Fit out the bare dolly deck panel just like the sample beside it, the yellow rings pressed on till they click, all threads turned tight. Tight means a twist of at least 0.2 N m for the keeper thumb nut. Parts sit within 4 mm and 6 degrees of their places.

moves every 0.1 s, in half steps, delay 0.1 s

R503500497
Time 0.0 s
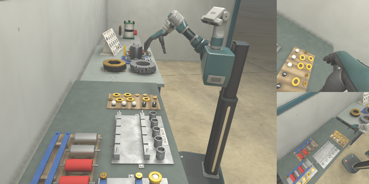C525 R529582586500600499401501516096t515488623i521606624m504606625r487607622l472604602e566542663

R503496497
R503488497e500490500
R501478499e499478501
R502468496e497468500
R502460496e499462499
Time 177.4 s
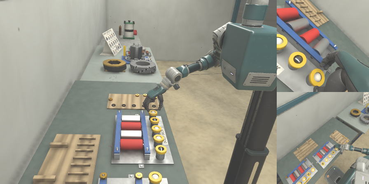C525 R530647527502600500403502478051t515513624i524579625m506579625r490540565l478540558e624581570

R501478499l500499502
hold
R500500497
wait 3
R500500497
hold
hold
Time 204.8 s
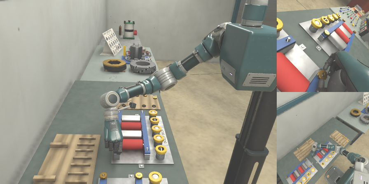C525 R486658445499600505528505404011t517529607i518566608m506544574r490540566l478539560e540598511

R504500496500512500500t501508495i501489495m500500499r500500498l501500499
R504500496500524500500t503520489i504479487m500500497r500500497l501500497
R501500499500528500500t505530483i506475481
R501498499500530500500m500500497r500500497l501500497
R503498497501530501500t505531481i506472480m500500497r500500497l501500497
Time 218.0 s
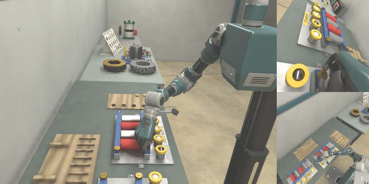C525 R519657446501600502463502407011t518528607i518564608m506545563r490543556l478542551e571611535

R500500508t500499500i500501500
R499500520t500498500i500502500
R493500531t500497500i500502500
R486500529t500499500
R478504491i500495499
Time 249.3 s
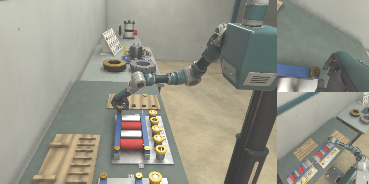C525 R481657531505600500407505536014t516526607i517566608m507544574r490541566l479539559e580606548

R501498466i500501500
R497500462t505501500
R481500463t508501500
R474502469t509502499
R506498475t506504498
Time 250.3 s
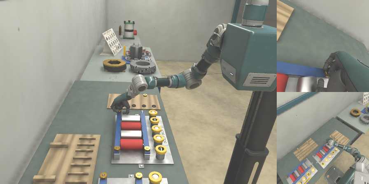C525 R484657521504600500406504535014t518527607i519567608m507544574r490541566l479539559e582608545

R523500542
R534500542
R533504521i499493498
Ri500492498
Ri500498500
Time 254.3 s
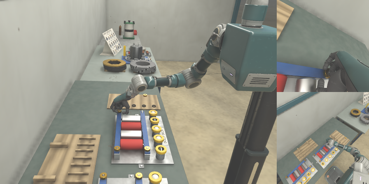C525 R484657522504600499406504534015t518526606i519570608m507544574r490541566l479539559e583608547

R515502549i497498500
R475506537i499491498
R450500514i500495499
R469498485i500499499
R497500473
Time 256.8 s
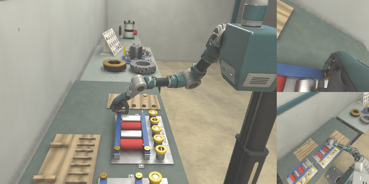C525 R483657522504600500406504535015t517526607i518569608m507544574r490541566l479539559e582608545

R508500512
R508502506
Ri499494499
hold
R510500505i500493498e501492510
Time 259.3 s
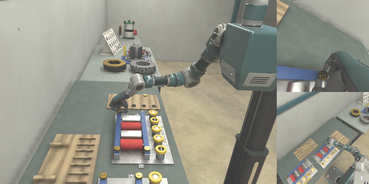C525 R482658526505600500407505536017t521524606i517569608m507544574r490541566l479539559e580607546

R503500497
hold
hold
R501498499
Rt500505500i500495500
R500498497
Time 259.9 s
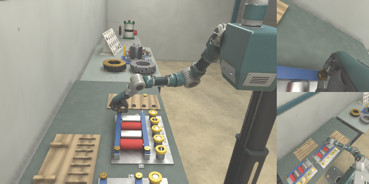C525 R482658526505600500407505536013t517526607i517566608m507544574r490541566l479539559e580607546

Ri500495500
Rt500501499i500497499
R503498497500504500500t502513494i503486492m500500498r500500498l500500498
R503498497500516500500t503524487i505477484m500500497r500500497
R503498497500526500500t504529483i507473480m500500497l501500497
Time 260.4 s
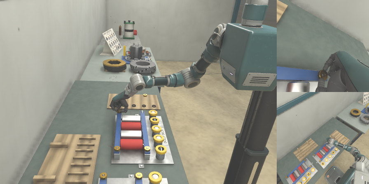C525 R482658526505600500409505541011t517528606i518564608m507544572r490541564l479539558e580608545

R502498496500530500500i506473480m500500497r500500497
R501498499500530500500t505530482i506471479m500500497r500500497l501501498
R501498499500530500500i507471478m500500497l500500498
R503500500500530500500t507529481m500500497r500500497l500500498
R503500500501530501500
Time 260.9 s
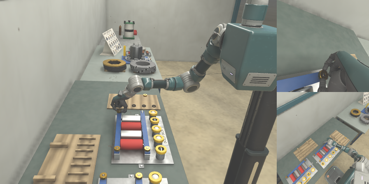C525 R482657525504600498423504564010t513530607i518565609m507544568r490540561l479539555e578612538

R503500500503528500500t509529481m500500497r500500497l500501498
R503500500501520499500
R503500500500514500500m500500497r499501498l500501498
R503500500500512500500
R503500500500512500500
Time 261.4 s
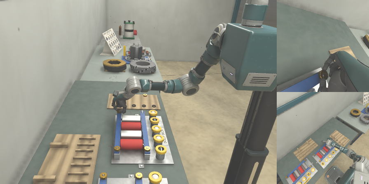C525 R482657525504600498436504576010t513530607i518565609m507544563r490541557l479541552e576614533

R503500500500512500500m500501499r500501499l500501499
R503500500500510500500e492500497
R503500500501510499500e490500498
R503500500501512499500t510529481r500501499
R503500500500512500500
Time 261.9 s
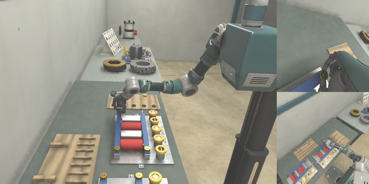C525 R482657525504600498442504581010t512530607i518565609m507545563r490542556l478542551e574614531

R503500500500512500500
R501498499500496500500t511529480
hold
hold
hold
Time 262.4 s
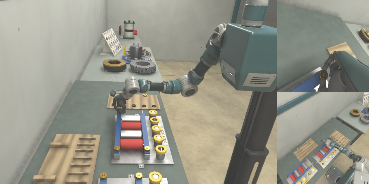C525 R482657525504600498441504581010t513530607i518565609m507545563r490543556l478542551e574614531

hold
R501498499t507518491i503481490
Rt501502499i500498499
Rt500499500i501501500
Rt500498500i501502500
R501498499t500498500i500503500
Rt500497500i500503500
Rt501493500i499506499m500499504r500498502l500499501
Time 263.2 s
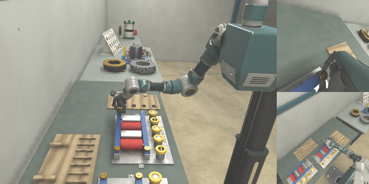C525 R482657526504600498442504581014t513527607i518568609m507545563r490543556l478542551e574614531

Rt503493499i499504499m500498507r500498506l500498505
Rt503497499m500498507r500500505l500499504
Rm500500506r500500503l500499503
R503498497t501501500m500501505r500500502l501498503
R503496497r500500502l501499503
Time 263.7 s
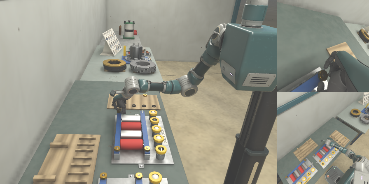C525 R482657526504600498442504581021t516521606i517572608m507543571r490541561l478540555e574614531

R503486497r500500502
R501470499r500500502l500500502
R509452513i499500500r500500502
R524440540r500500502l500500501
R539444568
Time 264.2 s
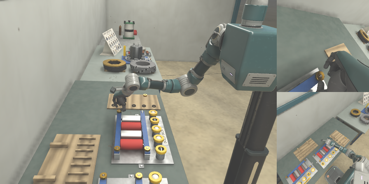C525 R483650527504600498442504581021t516522606i517572608m507544574r490541565l478538559e575613535

R547460585501502501500r500499501
R549478594e556476565
R552488596503500500500
R552494596
R554496595503500500500
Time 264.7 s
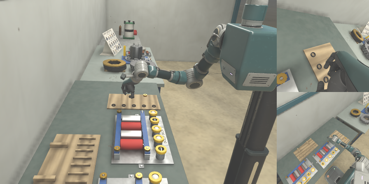C525 R495642551503600499442503581021t516522606i517572608m507544574r490540566l478539559e590607551

R554498595
R552498596501500501500
R552500596501500501500
R552502596e560464534
R554508595504500502500e556466527
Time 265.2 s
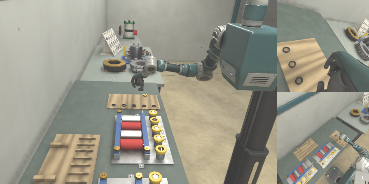C525 R510642580502600500442501581021t516522606i517572608m507544574r490540566l478539559e607598561

R552514594e550472519
R550530588e541482508
R543550578e528492501
R532562558501500501500e514502495
R517556530
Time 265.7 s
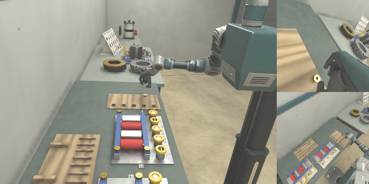C525 R521650601502600501441500581021t516522606i517572608m507544574r490540566l478539559e617594563

R508540509
R501518499
hold
hold
hold
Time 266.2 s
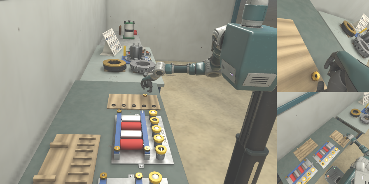C525 R522657603501600502441499581021t516522606i517572608m507544574r490540566l478539559e616596562

R499512499
R497528500
R497538500
R497538500500498500500t501503500i501497500
R499528499t501505500i501495500
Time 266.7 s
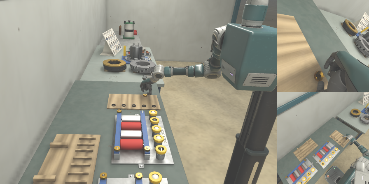C525 R521665604502600502441500581020t516522606i517571608m507544574r490540566l478539559e614598560

R501518499i501495500
R503508497i500495500
Rt500502500i500496500
hold
R501498499t500499499
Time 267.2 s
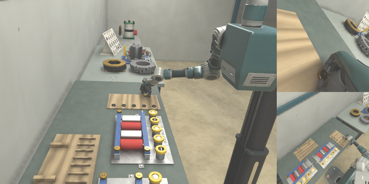C525 R522667604502600502440500580013t517527607i517565608m507544574r490540566l478539559e613599559

Rt500503498i501495497m500500498r500500498l501501499
Rt501507497i502492496m500500497r500500497l501500497
R501494499t501508497m500500497r500500497l501500497
R500478497t501509497i502490496m500500497r500500497l501500497
R502456496i501490496m500500497r500500497
R500432486500494500500m500500497r500500497l500500498
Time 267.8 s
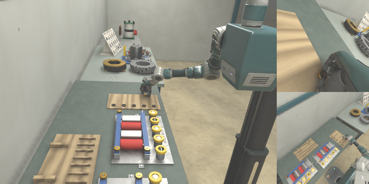C525 R521664604501600502440500580011t518528606i518564608m507544570r490540562l479539556e614598560

R500416470500488500500m500500497r500500497l500500498e525462529
R496416449500478500500
R495430428500470500500m500500497r500501497l500501498
R494448412500466500500
R493464402500464500500t500507497m500500497
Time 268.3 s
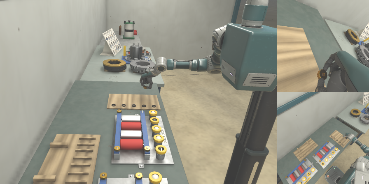C525 R520645591501600502427499568011t518528606i518564608m507544565r491540558l479540553e621590565

R492480398499464499500m500501498r499501499l500501499
R491492396499464499500e501488507
R492498395497466500500i502491496r499501499l500501499e497490508
R492498395499466501500r500502499l500501499
R492500395499466501500
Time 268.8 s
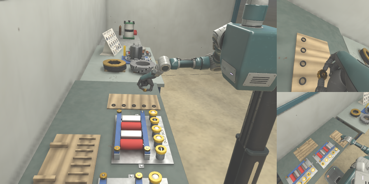C525 R518642564501600502409500541011t518528607i518564608m507545563r490542556l478541551e622588567

R489502395500464500500t499506497
R491508396500464500500
R492512398500466500500
R493526402497470500500
R494536412497476500500
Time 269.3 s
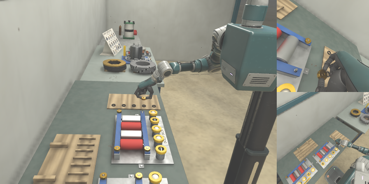C525 R515645535501600502400501508011t517529606i518564608m507545563r490543556l478542551e615592565

R496542443500486500500t500506497
R499538473
R502524490
hold
hold
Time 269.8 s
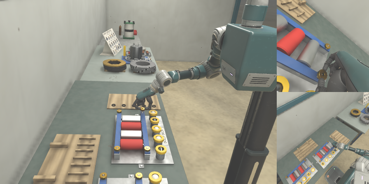C525 R515653527501600502400501502011t517529606i518564608m507545563r490543556l478542551e613598561

hold
hold
R500500500499500501500
R501502501
R503506500
R501510499
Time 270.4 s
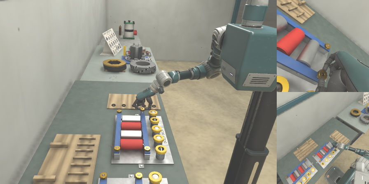C525 R515654528500600501400500502011t517529606i518564608m507545563r490543556l478542551e614598561

R503512497
R500510497
hold
R501500499
hold
hold
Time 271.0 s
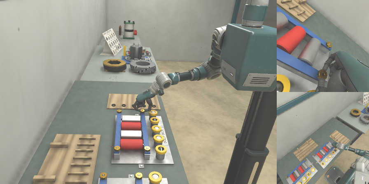C525 R515656527500600501400500502011t517528606i518564608m507545563r490543556l478542551e614598560

R500500497500500492500t500503499i500495498
R500500497501500483500t500501500i500499500
R508500500500500486500t500499500i500501500
R520500506t500498499i500502500
R529498516t500497500i500502500
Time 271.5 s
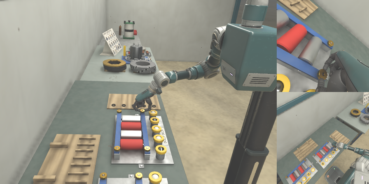C525 R516656528508600501400508502014t517527607i518568609m507545563r490543556l478542551e611597562

R526500522t500499500
R487504518i501496499
R447506505i501494498
R456502489i500498499m500499502r500499502l500499501
R494500476i499500500m500499506r500498504l500498504
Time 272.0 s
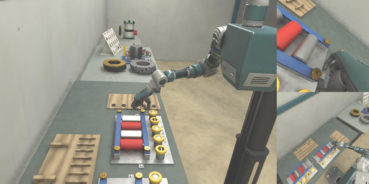C525 R511657531509600502400509502016t514525607i518567608m507544564r490542557l478541551e607597562

R512498466r500499504l500499503
R508498459t505501500i500501500m500500504r500500503
R494498456t507501500r500500502l501500502
R484500460t509502499
R515498478t506504497
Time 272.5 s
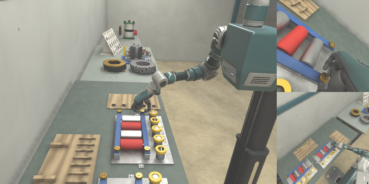C525 R512656523508600502400508502015t519526607i518568608m507544569r490541561l479540555e606601558

R555496495t502503498e548474518
R546496511t498500500m500500503r500500502l500500502
R511498520m500500504r500499503
R491500528r500499503
R493500539l500500501
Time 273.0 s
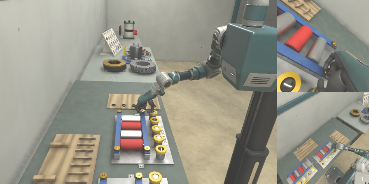C525 R517656524508600501400508501015t518526606i519570609m507544573r490540564l478540557e611597561

R508500547t499500500
R519502535
R485502514i499494498l501499501
R443502498
R454502486i500499500r500500501
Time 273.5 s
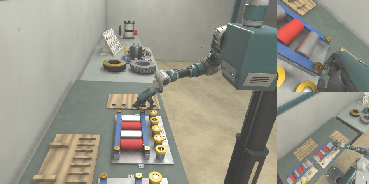C525 R514657532509600501400509502014t517526606i517567607m507544573r490540565l479539559e608596564

R492500477m499500501l500500501
R512498469i500501500
R508500459t505501500
R494500456t508500500
R487502457t511502499
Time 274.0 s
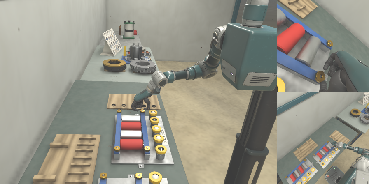C525 R514657526509600501400509502017t513523608i517568607m506544574r490540566l479539559e607599560

R515500475t509504498
R553498495t503503498
R546496511t498500500
R511498520
R492500527t497499501
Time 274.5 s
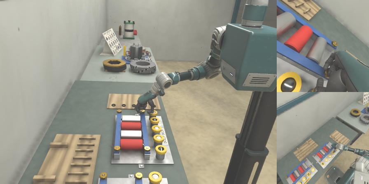C525 R518656523508600501400508501014t519527606i518568607m506544574r490540566l479539559e611598561

R495500538
R508500547
R517502536i499495499
R485502517
R445502500i500496500
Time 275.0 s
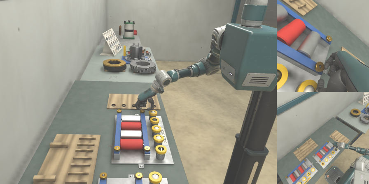C525 R516657532509600501400508502014t518526607i517567608m506544574r490540566l479539559e612594565

R455502484i500499500
R494500476
R511498468i500501500
R507500461
R493500457t507501499
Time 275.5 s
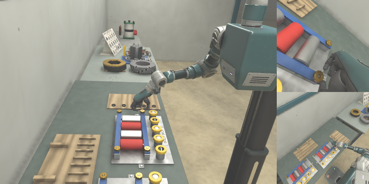C525 R513657528509600502400509502016t511524608i517568608m506544574r490540566l479539559e607598561

R486502461t509503498
R515498478t506505497
R555498495
R548496510t498500500
R511498520t497499501
